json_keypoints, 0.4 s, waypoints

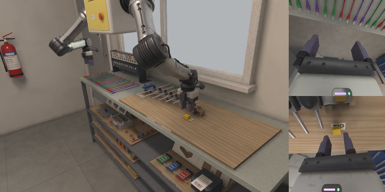R 145 -440 878, 0 0 -100, 8 -100 0, 37. L 39 569 991, 0 0 -100, 0 -100 0, 94. Base. Camera -567 -1048 1337, 54 75 -38, 79 -61 -6
{"right": {"points": [144.4, -440.7, 997.7, 142.2, -412.1, 877.7, 147.0, -468.9, 877.6]}, "left": {"points": [39.0, 569.1, 1111.2, 39.1, 512.2, 991.1, 39.1, 626.2, 991.2]}, "base": [0.0, 0.0, 0.000]}

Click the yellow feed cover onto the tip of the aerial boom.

{"right": {"points": [144.5, -440.2, 952.8, 143.1, -411.5, 832.9, 146.2, -468.4, 832.8]}, "left": {"points": [39.0, 569.2, 1111.0, 39.1, 512.3, 990.9, 39.1, 626.3, 991.0]}, "base": [0.0, 0.1, 0.000]}
